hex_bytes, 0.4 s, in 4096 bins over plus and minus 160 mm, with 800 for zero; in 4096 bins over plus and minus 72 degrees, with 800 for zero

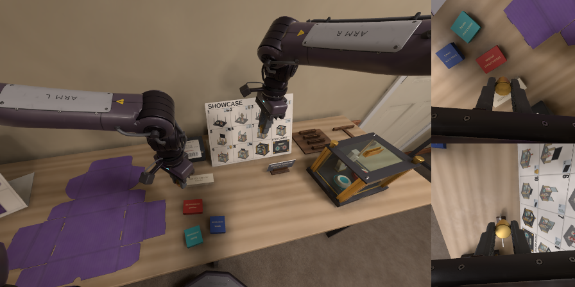R 168 366 433, 0 100 0, -20 0 98, 23. L -119 469 277, 0 100 0, -83 0 56, 23. Base. Head 3 46. Camera 642, 0 72 70, 100 0 0

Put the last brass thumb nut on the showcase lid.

800800800800800800DEB8017FA7FE800800800DEA85B2297FF800800
